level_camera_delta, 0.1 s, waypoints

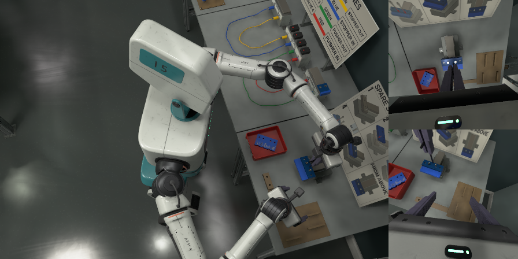R 343 1295 259, 49 84 24, 45 0 -89, 108. L 428 1266 412, 0 100 1, 27 1 -96, 4. Base. Camera 1432, -2 92 40, 100 3 0

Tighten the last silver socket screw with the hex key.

R500499500500500500500 L502500496499428499496 B500500500
